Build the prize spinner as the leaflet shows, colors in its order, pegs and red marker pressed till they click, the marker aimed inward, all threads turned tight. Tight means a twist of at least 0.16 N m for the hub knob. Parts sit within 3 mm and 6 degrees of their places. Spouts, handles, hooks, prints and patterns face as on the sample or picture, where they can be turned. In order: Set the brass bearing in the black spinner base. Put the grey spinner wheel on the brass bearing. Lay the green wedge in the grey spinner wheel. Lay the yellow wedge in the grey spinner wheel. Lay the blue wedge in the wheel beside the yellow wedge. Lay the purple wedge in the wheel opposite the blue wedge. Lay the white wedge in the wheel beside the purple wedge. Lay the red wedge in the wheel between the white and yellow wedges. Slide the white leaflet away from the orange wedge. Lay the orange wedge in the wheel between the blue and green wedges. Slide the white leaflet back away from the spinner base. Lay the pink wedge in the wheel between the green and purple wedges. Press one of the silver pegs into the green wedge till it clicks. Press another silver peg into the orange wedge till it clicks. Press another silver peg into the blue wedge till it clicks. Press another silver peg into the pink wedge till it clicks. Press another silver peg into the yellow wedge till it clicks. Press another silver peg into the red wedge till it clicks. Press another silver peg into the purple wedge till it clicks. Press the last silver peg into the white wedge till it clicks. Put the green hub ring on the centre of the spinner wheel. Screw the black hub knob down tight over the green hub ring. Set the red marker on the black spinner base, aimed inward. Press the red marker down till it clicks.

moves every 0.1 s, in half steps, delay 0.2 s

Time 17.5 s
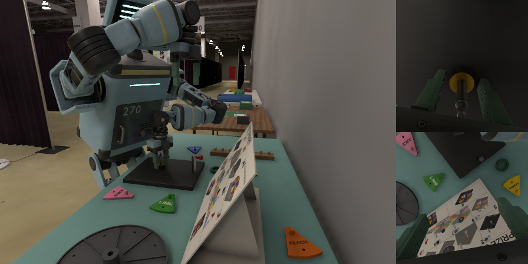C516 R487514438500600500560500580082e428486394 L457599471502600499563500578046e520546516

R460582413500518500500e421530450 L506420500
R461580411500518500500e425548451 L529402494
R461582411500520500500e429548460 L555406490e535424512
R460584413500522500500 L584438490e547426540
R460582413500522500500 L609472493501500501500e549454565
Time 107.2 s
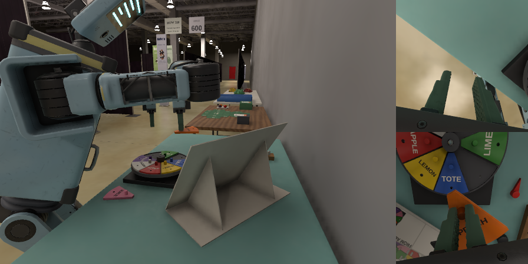C516 R476564474503600502490498599010e500508399 L434569538500600500521500402032e368513579

R463604520501476499500
R472580516500486500500
R483552509
R492524503
hold
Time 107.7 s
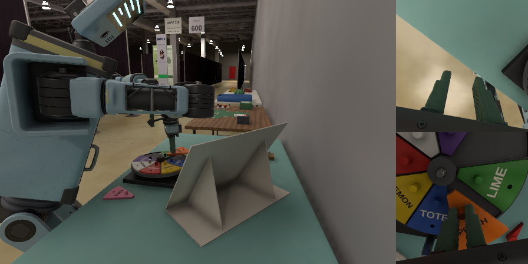C516 R467588479503600502473499596010e497521407 L434569538500600500521500402032e368513579

R500500500
hold
R500502500
R500508500
R499514499
R499514499
R500510500
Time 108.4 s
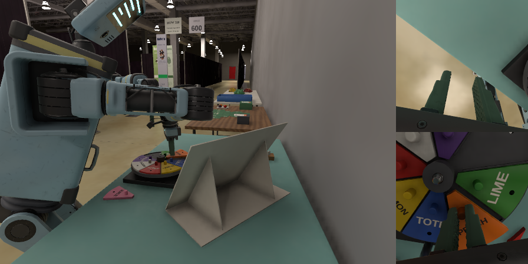C516 R467590479503600503473498596010e497522407 L434569538500600500521500402032e368513579

R499506499
R497504497
R496502496
R496500496
R497502497497500503500
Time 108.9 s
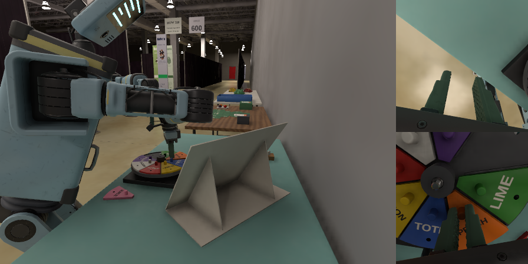C516 R466592478503600503473498596010e497524407 L434569538500600500521500402032e368513579

R500502500495500506500
R501502501
R501502501499500504500
hold
hold
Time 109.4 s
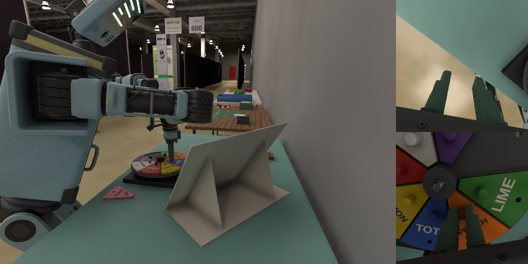C516 R466593478500600500473500596010e497524407 L434569538500600500521500402032e368513579

hold
R500500500500500500512
hold
hold
hold
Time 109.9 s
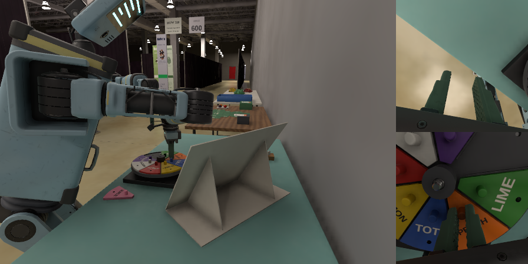C516 R466593478499600500473500596023e497524407 L434569538500600500521500402032e368513579

R500498500
R500490500
R500464500500506500522
R500430500503516500500
R506402497507530501500
R514390488510548501500
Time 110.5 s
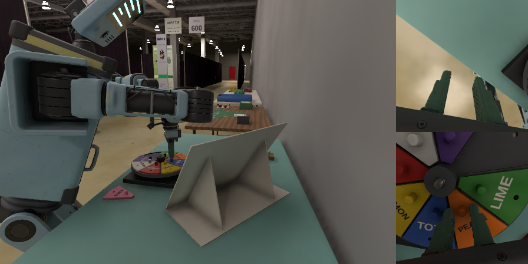C516 R466587478499600501476499597035e497520407 L434569538500600500521500402032e368513579

R524390473514562502500e517442442
R537400456517568505500
R551416441517574508500
R560434430518576510500
R566448424519578515500
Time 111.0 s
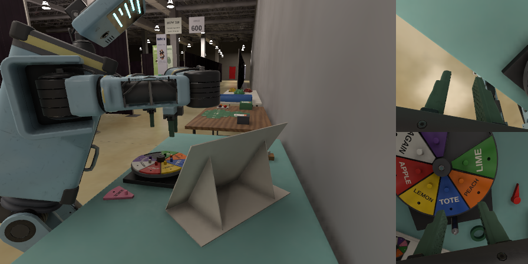C516 R473559471501599513528487595044e502507388 L434569538500600500521500402032e368513579

R567452426519580517500
R564454426519578520500e480494382
R563454427518576522500e472490391
R562452429520576523500
R562454429520574526500
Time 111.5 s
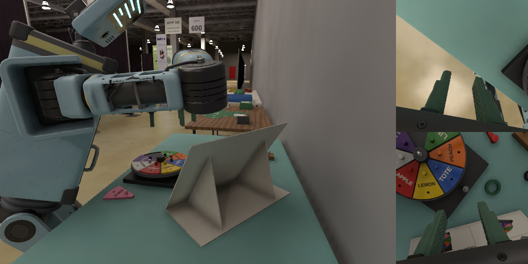C516 R491545451501595530586484548044e498505356 L434569538500600500521500402032e368513579

R564456426520574529500
R566456424520572532500
R568462421520570534500
R572466417520570537500
R573476413520566537500
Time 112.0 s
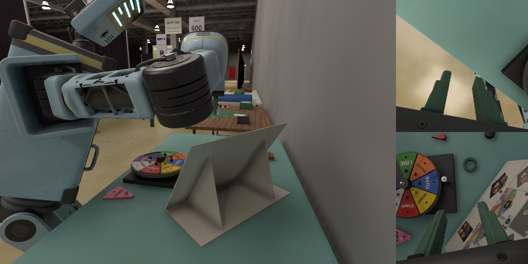C516 R508532431503589546598508479044e487507332 L434569538500600500521500402032e368513579

R576490410519560536500
R573508413517554535500
R568528421516546530500
R551542441510532522500
R525546469
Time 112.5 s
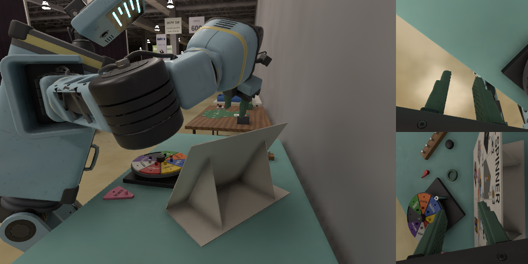C516 R529530408503580559563544436044e476510320 L434569538500600500521500402032e368513579

R510534492
R501516501500500500500
hold
hold
R499516513e501496501
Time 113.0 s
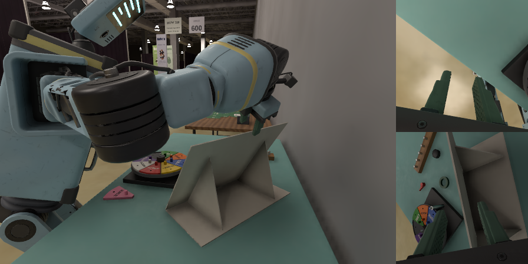C516 R534538402503579561552551432044e475512318 L434569538500600500521500402032e368513579

R501534528
R502548540
R504554541
R503540530
R501520517
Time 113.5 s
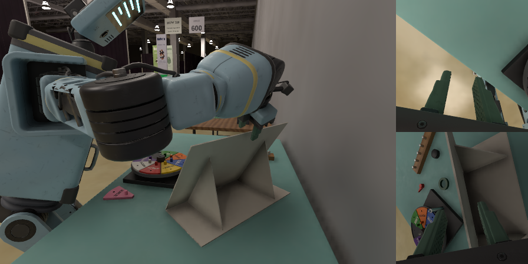C516 R534546409503579561553551432044e478513321 L434569538500600500521500402032e368513579

R500506506
R500502500
R500500500500500500460
R500500500500500500460
R500500500500500500460
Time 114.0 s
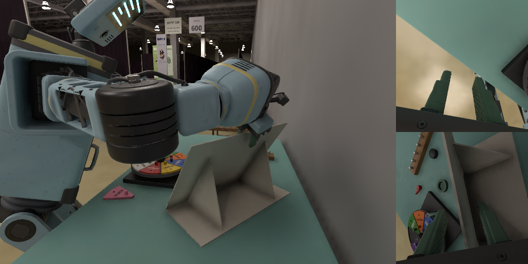C516 R534550412503579561553551432044e479514322 L434569538500600500521500402032e368513579

R500500500500500500471
hold
hold
R500498500
R500494500
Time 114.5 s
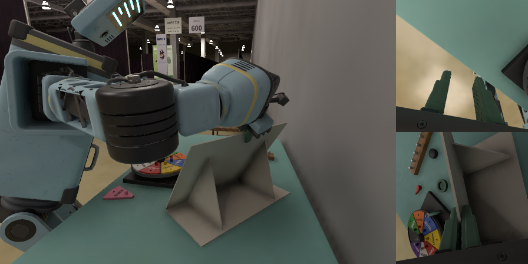C516 R535550412504579561553551432003e479514322 L434569538500600500521500402032e368513579

R498488496500498500500
R496482480501488499500
R495480466501478499500
R497484473500484500500
R498494493501494501500
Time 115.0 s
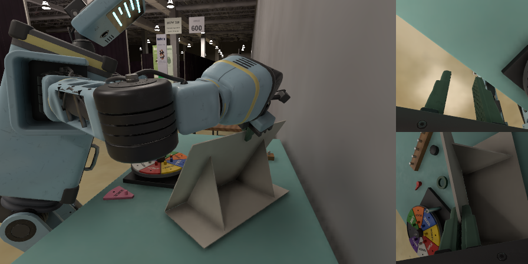C516 R534547408499579561559550437003e478514321 L434569538500600500521500402032e368513579

R499498501
hold
R498498496500498500500
R495498485500480500500
R494498473501462501500
